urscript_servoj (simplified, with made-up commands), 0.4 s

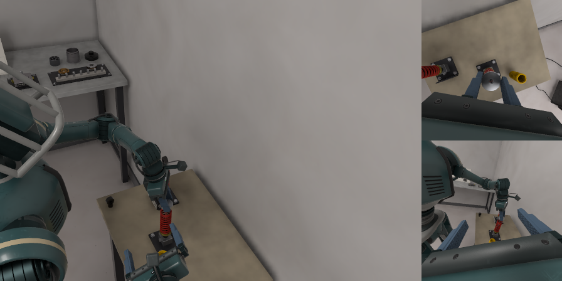R joints 8 51 24 123 -47 83 -67, 325 -225 396, 9 98 -19, 90 0 43, 110. L joints 69 24 -68 109 -118 98 51, 453 34 210, 27 -13 -95, -43 -90 0, 40. Torso joints 489. Base. Camera 177 -742 1143, 36 69 -63, 92 -39 10
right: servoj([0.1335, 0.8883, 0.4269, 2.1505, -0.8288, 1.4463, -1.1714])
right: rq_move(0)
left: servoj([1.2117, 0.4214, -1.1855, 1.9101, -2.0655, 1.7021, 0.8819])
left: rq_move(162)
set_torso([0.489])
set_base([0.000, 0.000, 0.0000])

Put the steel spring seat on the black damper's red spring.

left: servoj([1.1850, 0.4304, -1.2008, 1.9091, -2.0897, 1.6727, 0.8776])
left: rq_move(253)
